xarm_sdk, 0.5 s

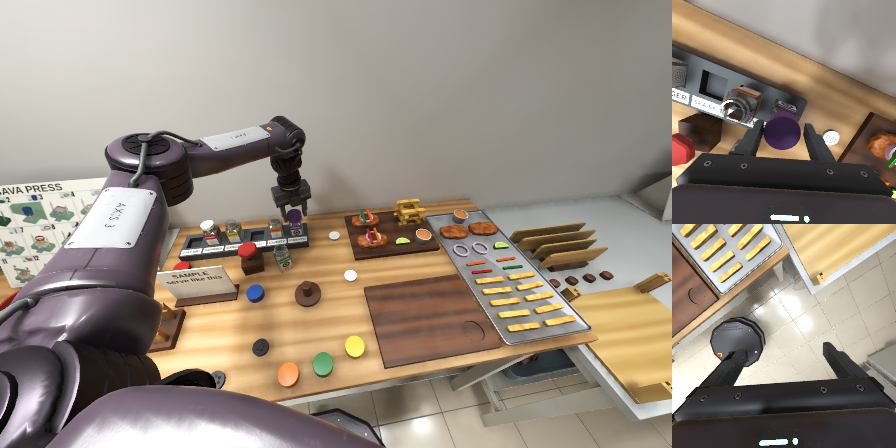R 364 -507 268, 0 0 -100, 0 -100 0, 110. L 611 351 108, 3 4 -100, 72 -69 0, 57. Base. Head 20 44. Camera 134 27 619, 67 25 -70, 34 -94 0
right.set_servo_cartesian([363.7, -506.8, 267.9, -179.9, 0.2, 0.0])
right.set_gripper_position(850)
left.set_servo_cartesian([610.7, 350.9, 108.5, -179.9, -2.8, 46.1])
left.set_gripper_position(439)
base.move(0.0, 0.0, 0.0)
head.move(20.2, 44.4)

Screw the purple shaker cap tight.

right.set_servo_cartesian([361.7, -506.4, 268.7, -179.8, 0.1, 0.0])
left.set_servo_cartesian([610.3, 351.2, 110.1, -180.1, 0.2, 48.6])
